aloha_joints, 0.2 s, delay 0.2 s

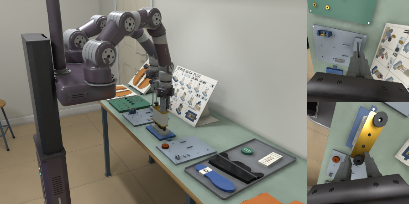R joints -19 47 26 87 0 20 74, 443 -56 168, 0 0 -100, 82 57 0, 35. L joints 11 65 20 52 1 45 -101, 556 280 159, -5 -2 -100, 100 0 -5, 4. Torso joints 913. Base. Camera -273 -1250 742, 44 82 -36, 88 -47 1
[0.187, 1.139, 0.357, 0.906, 0.017, 0.790, -1.768, 0.05, -0.335, 0.826, 0.460, 1.511, 0.005, 0.344, 1.293, 0.37, 0.913, 0.000, 0.000, 0.000]

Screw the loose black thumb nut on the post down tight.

[0.187, 1.141, 0.355, 0.904, 0.018, 0.794, -1.769, 0.00, -0.337, 0.828, 0.462, 1.500, -0.006, 0.355, 0.431, 0.37, 0.913, 0.000, 0.000, 0.000]
